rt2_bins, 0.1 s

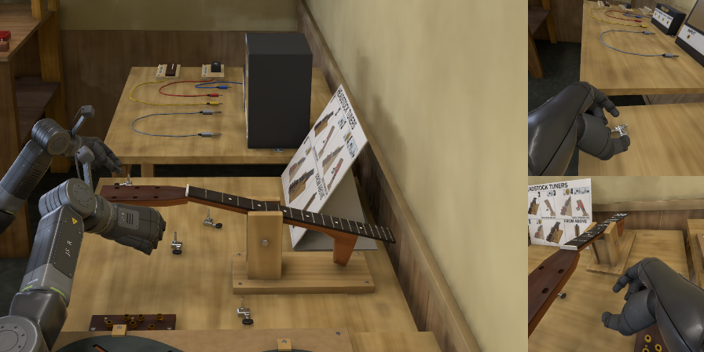R 490 -103 166, 17 67 -72, 97 -25 0, 21, tips 15 22 125, 15 72 125, 7 44 74, -10 40 66, -21 39 60. L 521 491 65, 71 -10 -70, -13 -99 1, 20, tips 15 -23 124, 15 -71 125, 6 -43 75, -10 -40 66, -21 -39 60. Base. Camera 295 -1468 865, 28 88 -39, 96 -30 2

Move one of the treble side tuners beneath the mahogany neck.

0 128 128 128 128 128 128 199 128 128 128 128 128 128 128 128 128 128 128 128 128 128 128 128 130 126 128 129 128 202 128 128 128 128 128 128 128 128 128 128 128 128 128 128 128 128 128 128
